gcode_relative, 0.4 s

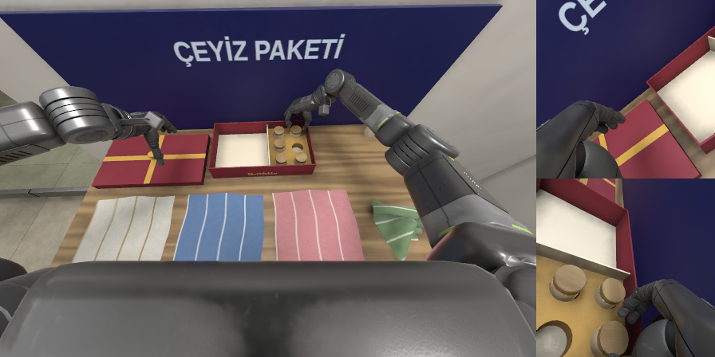R 610 -116 83, 0 0 -100, 37 93 0, 44, tips 15 17 124, 24 76 126, 6 76 126, -10 40 63, -22 39 57. L 401 293 212, 0 0 -100, -100 0 0, 96, tips 15 12 123, 21 -106 124, 4 -106 125, -13 -107 122, -28 -104 102. Base. Head 0 60. Camera 65 1 614, 49 0 -87, 0 -100 0

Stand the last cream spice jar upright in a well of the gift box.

T1 G91 G1 X0.0 Y-0.4 Z14.9 A0.0 B0.0 C0.0 S44.2
T1 M100 (ring) 0.0 -0.1 1.8
T1 M100 (little) 0.1 -0.4 1.7
